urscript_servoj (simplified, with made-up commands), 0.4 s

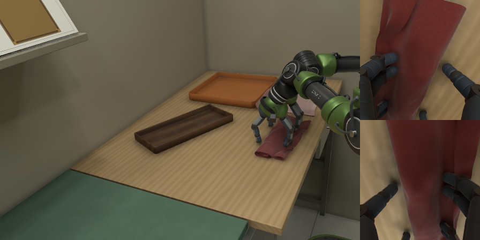R joints -36 -25 121 -25 -64 -139, 328 -95 18, 0 0 -100, -100 2 0, 70, tips 0 -44 145, 12 43 146, -12 43 147. L joints -50 -16 115 -35 -79 -118, 331 24 18, 0 0 -100, 98 19 0, 70, tips 0 44 146, 12 -42 147, -12 -43 147. Torso joints 656. Base. Camera 37 1024 593, 49 -76 -42, -86 -50 -10
right: servoj([-0.6213, -0.4417, 2.1190, -0.4386, -1.1249, -2.4218])
right: rq_move(114)
right: set_thumb([0.000, -0.044, 0.145])
right: set_index([0.012, 0.043, 0.146])
right: set_middle([-0.012, 0.043, 0.147])
left: servoj([-0.8651, -0.2801, 2.0022, -0.6123, -1.3703, -2.0670])
left: rq_move(114)
left: set_thumb([0.000, 0.044, 0.146])
left: set_index([0.012, -0.042, 0.147])
left: set_middle([-0.012, -0.043, 0.147])
set_torso([0.656])
set_base([0.000, 0.000, 0.0000])

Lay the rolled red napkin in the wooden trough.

right: rq_move(139)
right: set_thumb([0.000, -0.037, 0.145])
right: set_index([0.012, 0.036, 0.146])
right: set_middle([-0.012, 0.036, 0.147])
left: rq_move(138)
left: set_thumb([0.000, 0.038, 0.146])
left: set_index([0.012, -0.036, 0.147])
left: set_middle([-0.012, -0.036, 0.147])
set_base([0.000, 0.000, -0.0001])
